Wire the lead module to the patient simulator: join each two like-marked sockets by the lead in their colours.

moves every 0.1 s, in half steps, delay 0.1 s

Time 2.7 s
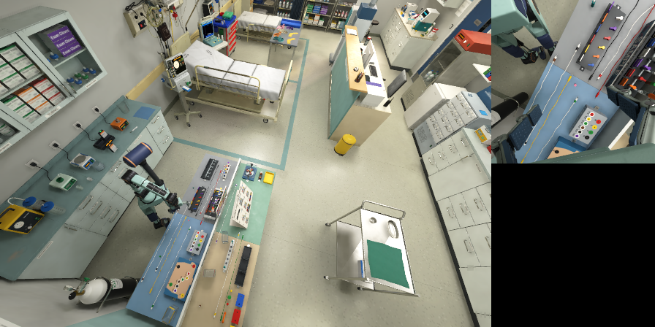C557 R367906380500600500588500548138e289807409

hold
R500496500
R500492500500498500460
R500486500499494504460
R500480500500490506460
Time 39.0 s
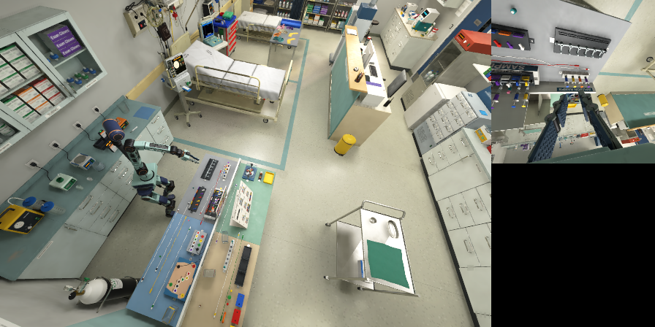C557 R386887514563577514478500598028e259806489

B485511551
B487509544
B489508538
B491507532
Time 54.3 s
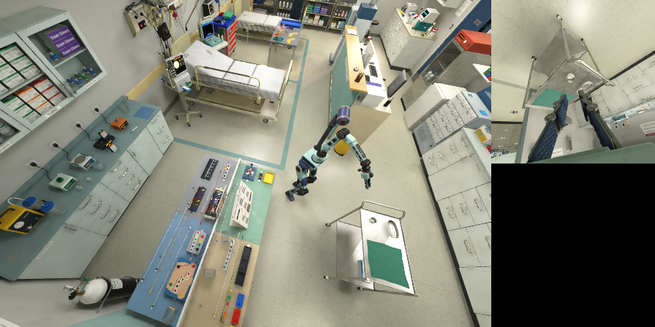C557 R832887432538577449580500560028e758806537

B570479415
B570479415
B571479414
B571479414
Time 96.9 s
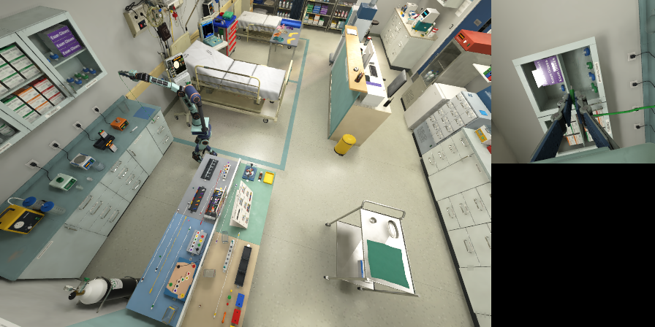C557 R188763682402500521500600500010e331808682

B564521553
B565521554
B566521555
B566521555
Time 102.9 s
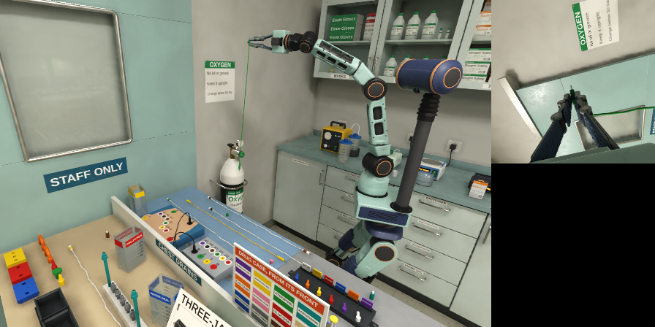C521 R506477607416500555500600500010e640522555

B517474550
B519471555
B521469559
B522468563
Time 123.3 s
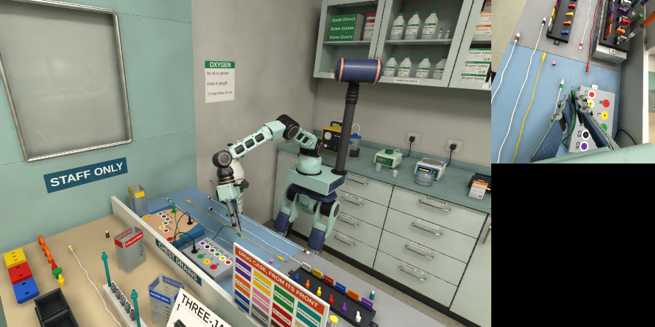C521 R496653478523592467472474408010e549567552

R472454474503480532500
R473452471503480532500
R471452472503480532500
R471454472503482530500
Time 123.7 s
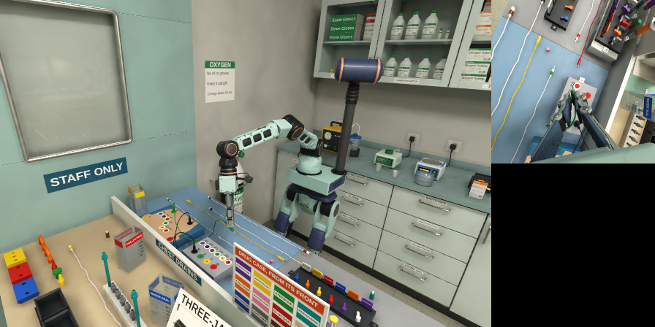C521 R490642472505596471493472404010e553567548

R473452471501482531500
R473452471501480531500
R472452474503480532500
R471454472503480532500
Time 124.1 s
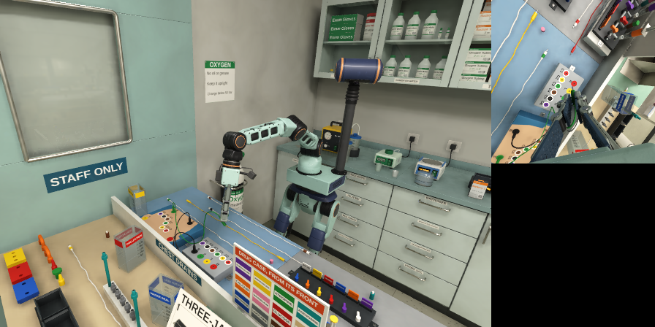C521 R483631465485595472516475405010e556567546

R473454471503482530500
R472454474503482530500
R470460476503480530500
R469472480503480532500
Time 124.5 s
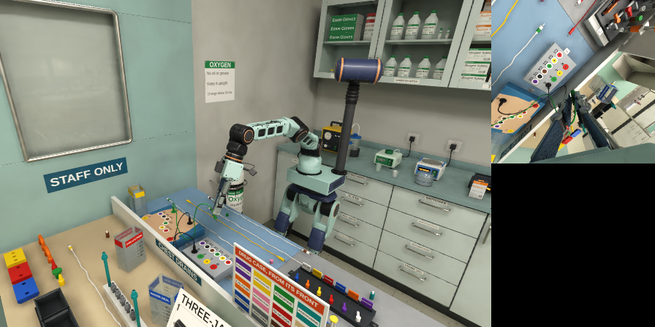C521 R477621459468590471535483408010e558568545

R466488487503482532500
R462508496502482528500
R458524505502484526500
R458542514500488520500
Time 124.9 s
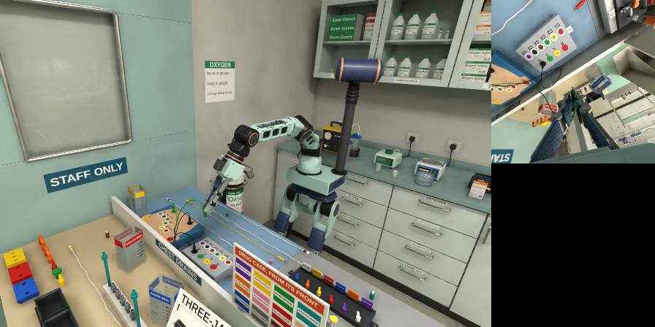C521 R470619457454583468549493413010e562566544

R461554519501492514500
R471566525500494508500
R486572530
R508574535500500502500e518490498
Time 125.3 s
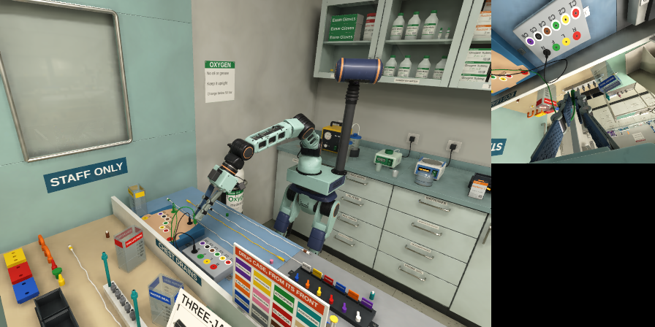C521 R462631461447577464555499417010e563564544

R524578536e526490496
R527580531
R521584522
R508580510
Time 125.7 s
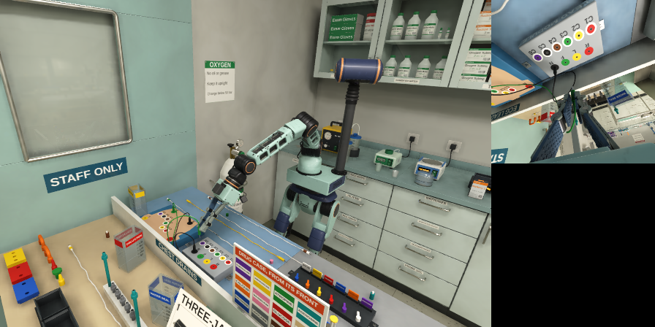C521 R466648468446576464556500417010e567562544

R498572502
R491558498
R490542494
R492526494
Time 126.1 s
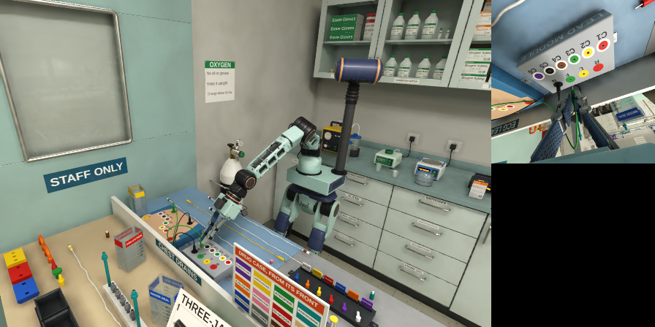C521 R466663469446577465555500417010e564568542

R495514497
R498504498
hold
hold
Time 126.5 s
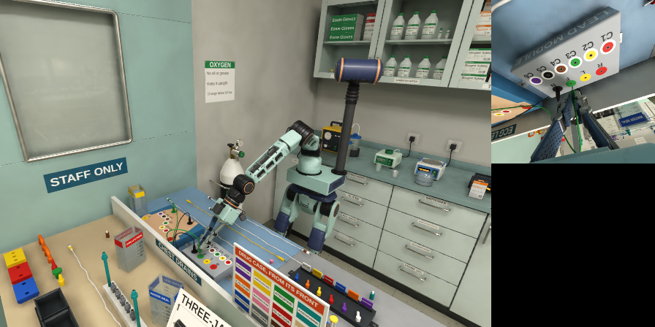C521 R465667468447577464555500417010e563571541

R502504502503500505500
R504508501508500508500
R504512501506500507500
R502512500503500503500
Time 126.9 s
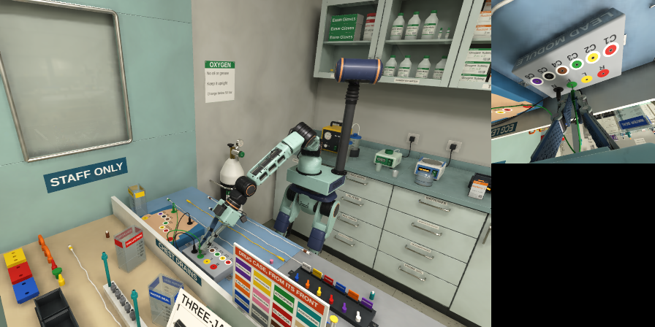C521 R465668468444576467556505417010e565573539

R500512502
R502510498
R500510500
hold
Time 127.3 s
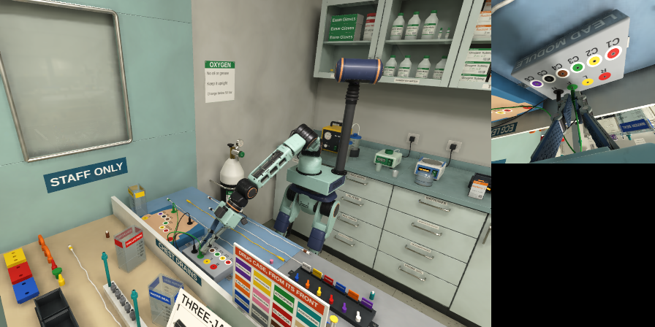C521 R465670469443575467555506417010e566575538

hold
R500516500
R500526500
R500542500
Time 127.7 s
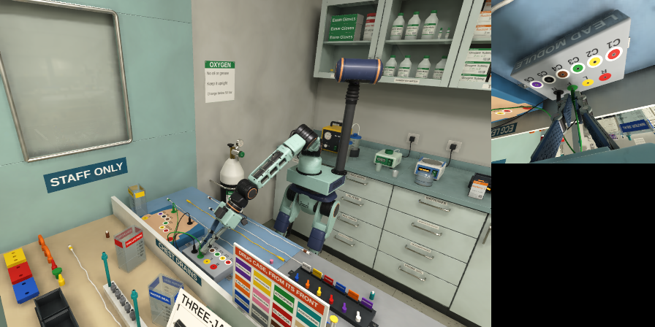C521 R465671469443575467555506417010e566575538

R502552502
R502554502
R502550502
R501534504508500492500
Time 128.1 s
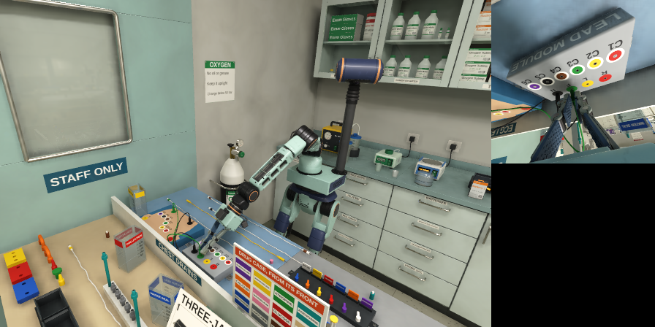C521 R465672468440572465555505417010e566576537

R501518504
R501510504
R501504504
R501502504
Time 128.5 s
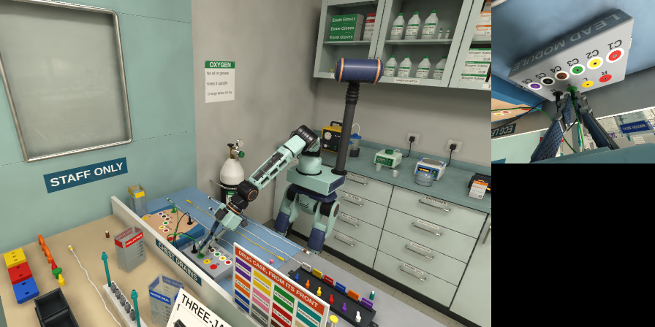C521 R465672468442575467555506417010e566575537

hold
hold
R500512502
R500524502
R500544502
